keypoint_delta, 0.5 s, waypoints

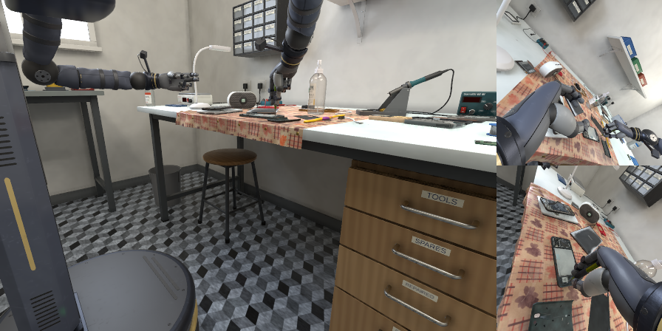R 92 38 864, -4 99 14, -21 -14 97, 3, tips 15 36 124, 24 55 126, 6 55 125, -11 43 56, -22 42 51. L -229 -49 1072, 85 0 -53, -53 0 -85, 35, tips 15 -22 124, 24 -72 125, 6 -72 125, -10 -40 66, -22 -39 59. Base. Camera 856, 0 29 96, 100 0 0

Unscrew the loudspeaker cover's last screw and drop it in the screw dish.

R505508502495499499487501486t501505498i498494498m500497498r500501500l501499501 L501501501503499503498499496t500500500i500500500m500500500r500500500l500500499 B500500500
